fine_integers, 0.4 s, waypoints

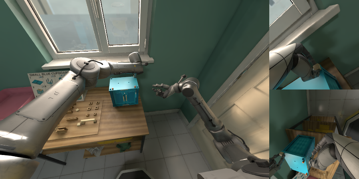R 614 -215 256, 56 83 -3, -2 -3 -100, 7, tips 16 33 134, 17 68 136, 7 47 80, -11 43 71. L 832 -95 234, 2 1 -100, -100 -3 -2, 10, tips 16 -33 134, 16 -70 135, 7 -48 68, -11 -47 60. Base. Head -7 42. Camera 139 -12 694, 73 -9 -68, -12 -99 0
61357,-21466,25556,-15537,4761,-4603,744,1574,3349,13423,1688,6755,13571,694,4670,7972,-1072,4336,7131,83150,-9510,23422,-22349,21757,-196,1016,1562,-3268,13404,1641,-6981,13525,744,-4825,6759,-1123,-4695,6010,0,0,0,-1180,7376

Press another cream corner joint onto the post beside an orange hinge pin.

61399,-21474,25526,-15540,4763,-4602,768,1557,3349,13422,1670,6817,13562,689,4677,7982,-1074,4335,7140,83117,-9536,23359,-22354,21761,-178,1875,1463,-2666,13390,1641,-7478,13535,693,-4725,7385,-1121,-4560,6613,2,6,0,-1176,7376
